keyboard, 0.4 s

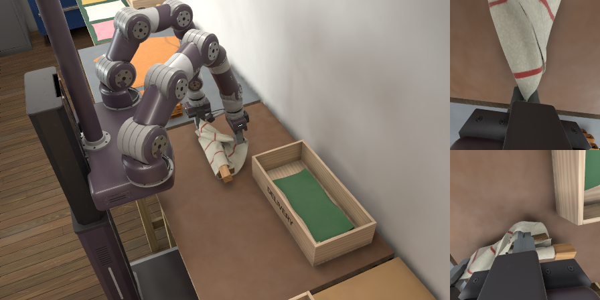R -10 1021 1206, 9 100 3, 34 0 -94, 2. L -168 1078 1371, 1 100 0, -94 1 -35, 9. Base. Camera 1923, -4 66 75, 100 6 0

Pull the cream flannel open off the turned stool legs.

R> d30 f35 w23 i1 l1 x1 L> x2
